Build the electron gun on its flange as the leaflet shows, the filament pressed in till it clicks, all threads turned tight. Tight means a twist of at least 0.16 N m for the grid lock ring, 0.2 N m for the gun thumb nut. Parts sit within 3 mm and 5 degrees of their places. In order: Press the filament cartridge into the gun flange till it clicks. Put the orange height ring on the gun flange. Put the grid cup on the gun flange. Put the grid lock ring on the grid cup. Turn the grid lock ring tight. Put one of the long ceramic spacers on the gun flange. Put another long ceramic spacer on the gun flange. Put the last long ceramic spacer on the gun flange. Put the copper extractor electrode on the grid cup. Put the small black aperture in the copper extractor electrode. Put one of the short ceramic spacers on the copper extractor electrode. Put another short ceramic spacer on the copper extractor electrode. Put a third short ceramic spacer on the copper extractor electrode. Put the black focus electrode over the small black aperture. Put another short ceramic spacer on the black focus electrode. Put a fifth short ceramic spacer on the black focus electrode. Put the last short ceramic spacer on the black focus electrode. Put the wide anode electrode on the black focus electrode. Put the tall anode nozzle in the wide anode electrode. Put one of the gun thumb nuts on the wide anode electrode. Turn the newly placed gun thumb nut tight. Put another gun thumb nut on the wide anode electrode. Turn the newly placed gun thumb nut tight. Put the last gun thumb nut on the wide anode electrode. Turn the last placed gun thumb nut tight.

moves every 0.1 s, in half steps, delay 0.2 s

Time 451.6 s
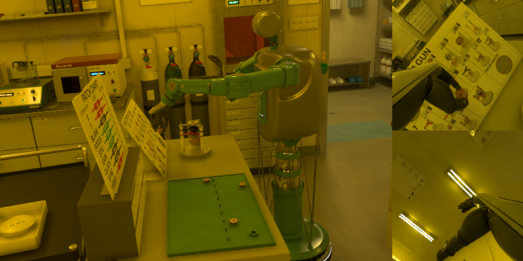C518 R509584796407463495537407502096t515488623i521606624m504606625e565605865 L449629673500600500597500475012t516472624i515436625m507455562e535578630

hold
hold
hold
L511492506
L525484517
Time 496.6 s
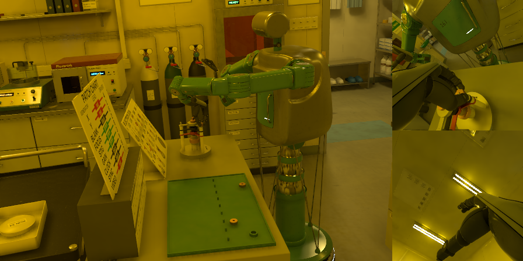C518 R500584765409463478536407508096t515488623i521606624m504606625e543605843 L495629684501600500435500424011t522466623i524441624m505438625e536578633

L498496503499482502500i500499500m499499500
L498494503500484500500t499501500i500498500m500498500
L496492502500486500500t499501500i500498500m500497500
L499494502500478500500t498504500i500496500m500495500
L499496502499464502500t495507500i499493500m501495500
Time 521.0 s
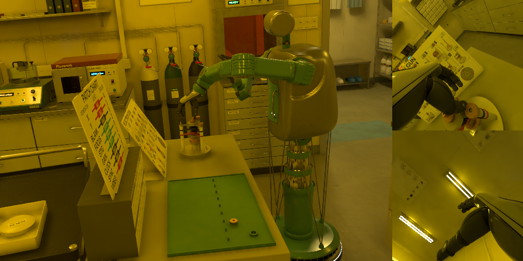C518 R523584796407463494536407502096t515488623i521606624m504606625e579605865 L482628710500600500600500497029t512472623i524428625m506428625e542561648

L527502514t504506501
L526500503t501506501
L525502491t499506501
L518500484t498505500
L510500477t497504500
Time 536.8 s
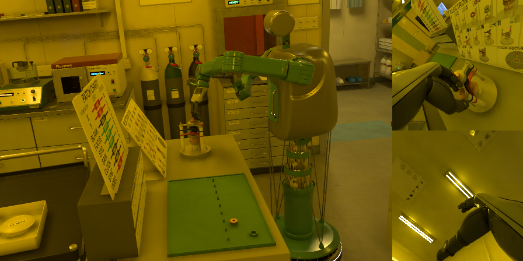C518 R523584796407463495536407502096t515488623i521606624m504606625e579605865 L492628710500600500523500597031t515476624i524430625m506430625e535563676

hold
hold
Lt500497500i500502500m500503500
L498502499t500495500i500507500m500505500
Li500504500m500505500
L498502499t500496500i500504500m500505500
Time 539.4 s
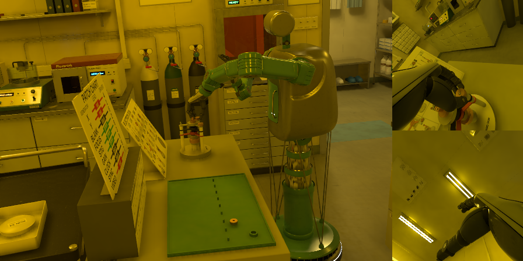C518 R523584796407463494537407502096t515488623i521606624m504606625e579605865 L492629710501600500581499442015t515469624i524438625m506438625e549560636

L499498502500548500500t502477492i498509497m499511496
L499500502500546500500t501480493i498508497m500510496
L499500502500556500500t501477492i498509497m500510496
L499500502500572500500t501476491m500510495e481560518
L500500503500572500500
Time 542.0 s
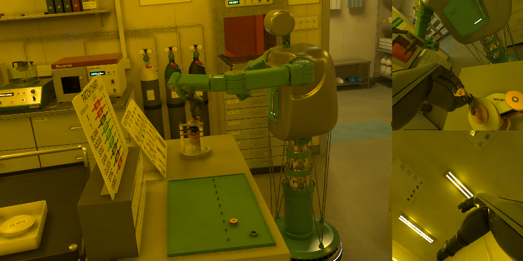C518 R523584796407463494537407502096t515488623i521606624m504606625e579605865 L492629710500600502435502424015t518469624i524438625m507438625e535580663

L503498500496482499500t500501500i500499500m500499500
L503496500498482499500t500501500i500499500m500499500
L502494501500486500500t500501500i500498500m500498500
L500492500499488502500t500501500i500497500m500498500
L500494500500478500500t500504500i500495500m500494500
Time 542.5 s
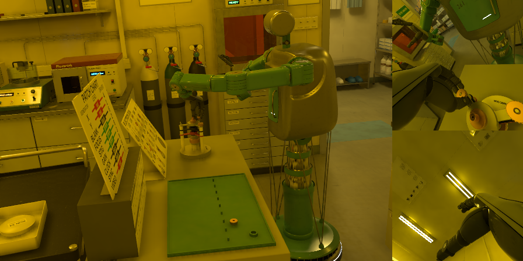C518 R523584796407463494537407502096t515488623i521606624m504606625e579605865 L492628710500600500446500416020t518472624i524437625m507436625e536580657

L501498498500464500500t499505500
L500502497500442500500t498503500i500497500e524492437
L498500499500422500500i500498500
L501500498500414500500
L503500500500412500500t499500500e538468436
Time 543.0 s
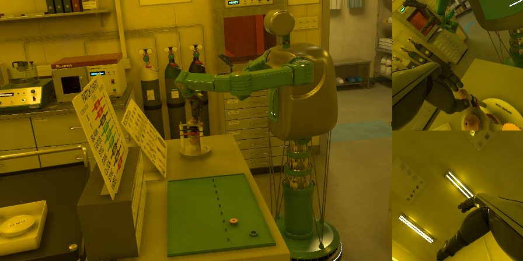C518 R523584796407463494537407502096t515488623i521606624m504606625e579604865 L492628710500600499487499401030t516476624i524431625m507430625e541578645

L500500500502414501500
L500498500502418501500
L500498500502420501500
L502500501500422500500
L502504501500430500500e499480507
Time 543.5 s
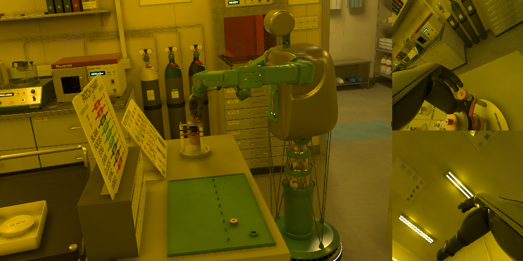C518 R523584796407463494537407502096t515488623i521606624m504606625e579605865 L492627710500600499560499420031t515476624i524431625m507430625e549568634

L502506501502446501500
L500508500502466501500
L498506499500484500500
hold
hold
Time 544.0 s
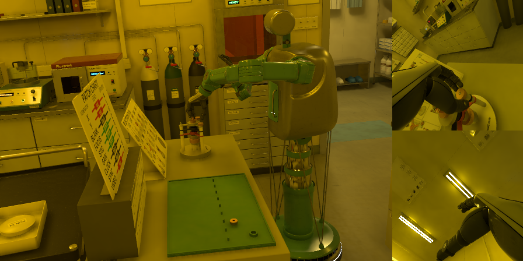C518 R523584796407463494537407502096t515488623i521606624m504606625e579604865 L492629710500600499587500451031t515476624i524431625m507430625e548565635

hold
Lt500494500i500504500m500506500
Lt500489500i500510500m500511500
Lt500496500i500504501m500503500
Lt501491498i499503499m499504498
Lt502479492i498507497m499510495
Lt502476491i498510496m499512495
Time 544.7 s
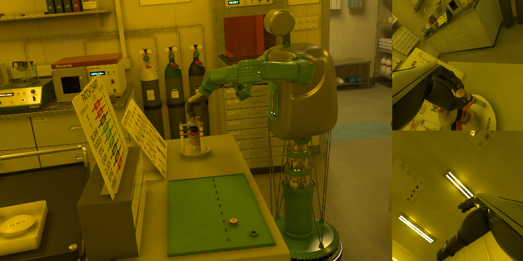C518 R523584796407463494537407502096t515488623i521606624m504606625e579604865 L492629710500600499587500451020t515471625i524436626m507435626e548565635

L499498502
L499498502500502500500t502478492i499511497m500512495
L499498502502512501500t502476491m500513495
L499498502502524501500t502472489i498513496m499514494
L499498502500528500500t501475490i498510496m499512495
L499498502500528500500t501472488i498512496m499514494
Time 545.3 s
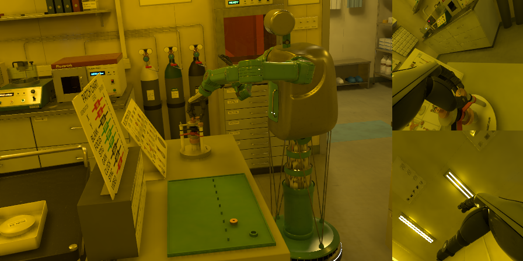C518 R523584796407463494537407502096t515488623i521606624m504606625e579604865 L492629710500600499583500444015t516468624i524438625m506437625e549566635

L499498502501528498500t501469486i498513495m500515493
L499498502501528498500t501467485i498514495
L499498502500528500500t500468485
L500498503500530500500t498468485
L500498503500530500500
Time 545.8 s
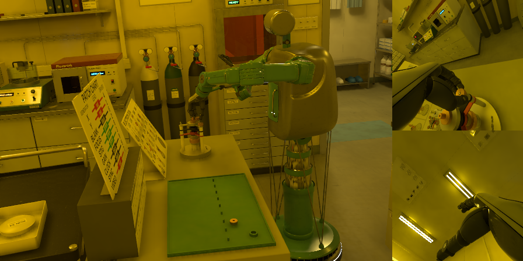C518 R523584796407463494536407502096t515488623i521606624m504606625e579604865 L492629710500600499568499426014t519467624i524438625m506439625e549568634

L500498503500528500500
L500498503500528500500
L500498503500530500500
L500498503500530500500t495468485
L500498503501528498500
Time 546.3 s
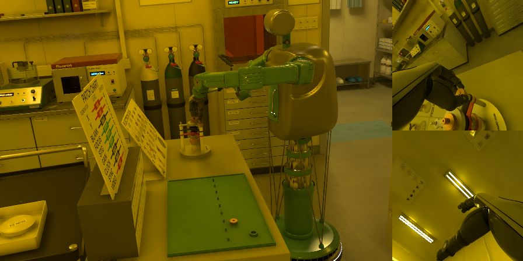C518 R523584796407463494536407502096t515488623i521606624m504606625e579604865 L492629710500600499547499411014t520467624i524438625m506439625e548573634

L500498503501528498500
L500498503500530500500
L500498503500530500500t494468485
L500498503500530500500
L500498503500530500500
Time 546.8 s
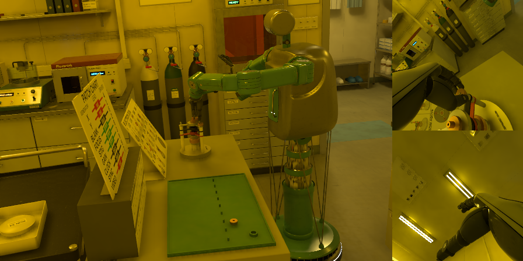C518 R523584796407463494536407502096t515488623i521606624m504606625e579604865 L492629710500600500523500403014t520467624i524438625m506439625e546577637

L499498502500530500500t492469485e487502520
L499498502500530500500
L499498502500528500500
L498498503500520500500
L498498503t490469485i498511495
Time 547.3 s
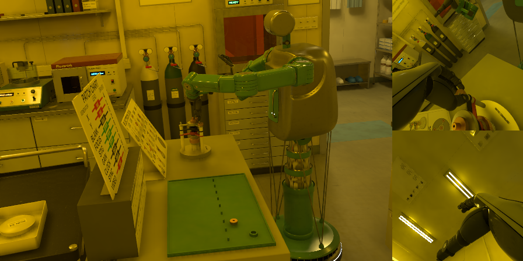C518 R523584796407463494536407502096t515488623i521606624m504606625e579605865 L492629710500600500497500400012t520466624i524440624m505438625e543579642

hold
hold
L499500502500500500500
Lt489469485i498511496
L499500502
hold
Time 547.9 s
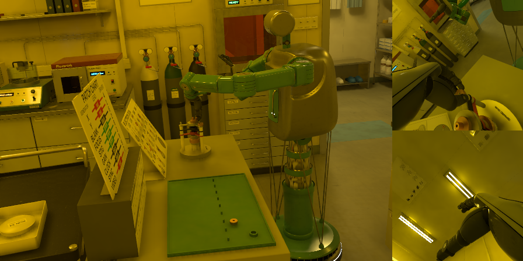C518 R523584796407463494537407502096t515488623i521606624m504606625e579605865 L492629710500600500492500400012t520466624i524440624m505438625e543579642

L499500502500498500500t495482493i499506498m500510496
L498498503500492500500t498497499i500501499m500502499
L495498503498486499500t500501500i500499500m500499500
L496496502498484499500t500501500i500498500m500498500
L497494500499484502500t499501500i499498500m500498500
L497492500500486500500t499501499i499498500m500497500
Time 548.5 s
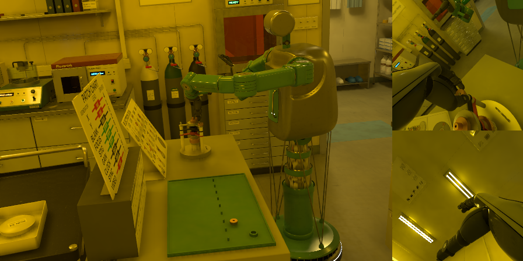C518 R523584796407463494537407502096t515488623i521606624m504606625e579605865 L492629710500600500499500400016t521469624i525439624m505437625e543579641

L500494500500484500500t497506499i500493500m500494500
L500498500500474500500t495507500i500491501m501495500
L502500501500464500500t495506500i500494501
L500500500500452500500t497502501i500499501e515474478
L501502498500446500500
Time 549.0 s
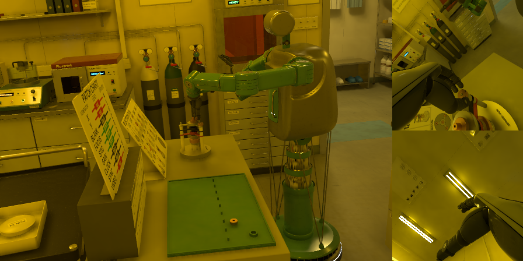C518 R523584796407463494537407502096t515488623i521606624m504606625e579605865 L492628710500600500522500402032t517477624i524429625m505431625e546576637

L501506498500452500500i500501500m501500500
L502506501500466500500t500499500
L502504501500482500500
L500502500
hold
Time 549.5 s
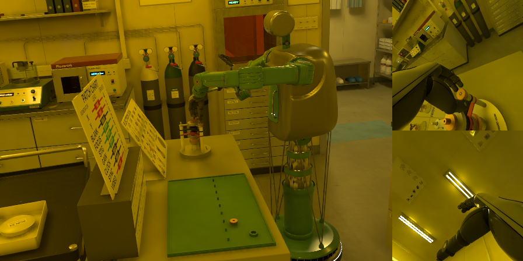C518 R523584796407463494537407502096t515488623i521606624m504606625e579605865 L492628710500600499554499416031t516477624i524430625m507430625e548571634

hold
Lt500495500i500504500m500504500
Lt499490500i500510500m500509500
L500502500t500497499i499501500m500501500
Lt501486496i499506498m499506498
Lt503474490i498511496m499511495
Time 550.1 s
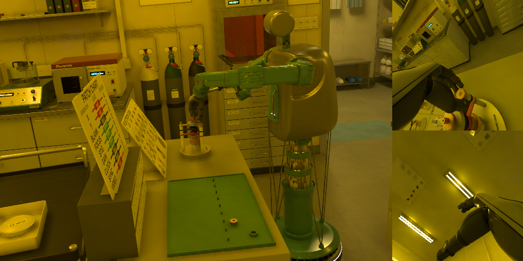C518 R523584796407463494537407502096t515488623i521606624m504606625e579605865 L492629710500600499555499416020t515471625i524436625m507436625e548571634

Lt504466485i498516494m499516493
Lt503469486
L500498503500502500500t503469486i497515495
L500498503502512501500
L500498503503524500500
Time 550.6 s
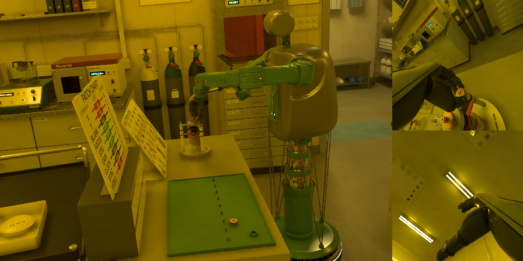C518 R523584796407463494537407502096t515488623i521606624m504606625e579605865 L492629709500600499555499416014t516467623i524438624m506438624e548571634

L500498503500530500500e493512509
L499500504500530500500
L500500503500528500500
L502498504500528500500
L502498504500530500500t498469486i498517494m500512495
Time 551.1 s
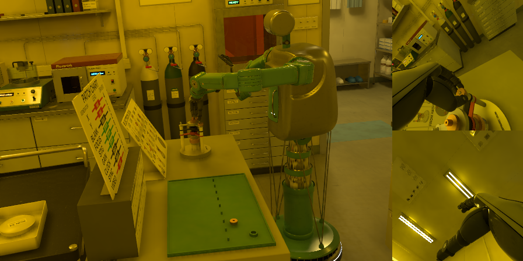C518 R523584796407463494537407502096t515488623i521606624m504606625e579604865 L492629709500600500534500406014t519467623i523437625m505439624e547575635

L502498504500530500500
L502500504500530500500
L502500504500530500500t495470486
L500500503500530500500
L500500503500528500500
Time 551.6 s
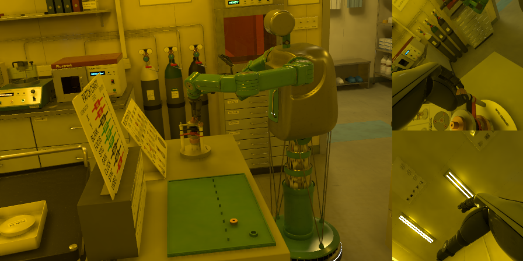C518 R523584796407463494537407502096t515488623i521606624m504606625e579605865 L492629710500600500509500400013t521467623i523438625m505439624e544578639

L500500503500528500500t493470486e487500523
L499498502500530500500
L499498502500530500500t492470486i498513495m501512494
L498500503500530500500
L498500503500530500500t490471486m501513494
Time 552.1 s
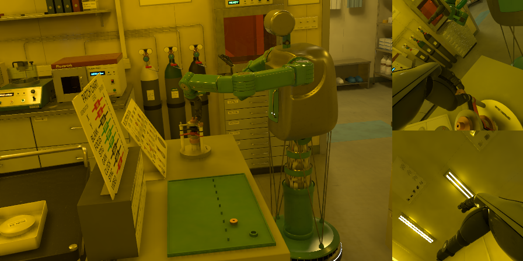C518 R523584796407463494537407502096t515488623i521606624m504606625e579605865 L492629710500600500483500401011t522466623i523440624m505439624e541579645

L499498502500530500500
L499498502500520500500t487471486
hold
hold
L498500503500496500500t491478490i499509496m500510495
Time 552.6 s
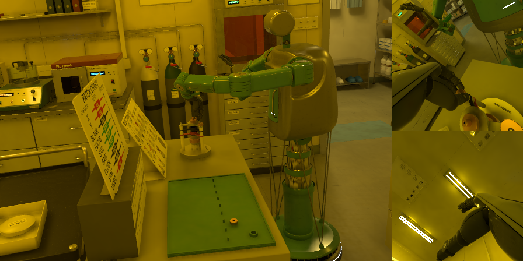C518 R523584796407463494537407502096t515488623i521606624m504606625e579605865 L492629710500600500466500406011t523465623i523440624m505438624e539580650

L498498503500488500500t495492498i500503499m500504499
L498498503500484500500t500501500i500499500m500499500
L498496503500484500500t500501500i499498500
L499494502499486502500t500501500i499498500m500498500
L497492500499486502500t499501499i500498500m500497500
